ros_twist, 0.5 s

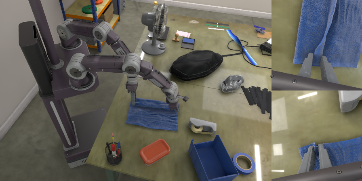R 591 -399 33, 36 7 -93, -48 -84 -25, 13. L 352 -250 31, -5 -30 -95, -51 -81 29, 21. Camera 37 -1101 1137, 24 63 -74, 94 -35 1

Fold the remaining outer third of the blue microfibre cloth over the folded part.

right_twist: {linear: {x: -0.004, y: -0.010, z: 0.016}, angular: {x: 0.00, y: 0.00, z: 0.00}}
right_gripper: {position: 0.036}
left_twist: {linear: {x: -0.007, y: -0.007, z: 0.030}, angular: {x: 0.00, y: 0.00, z: 0.00}}
left_gripper: {position: 0.040}
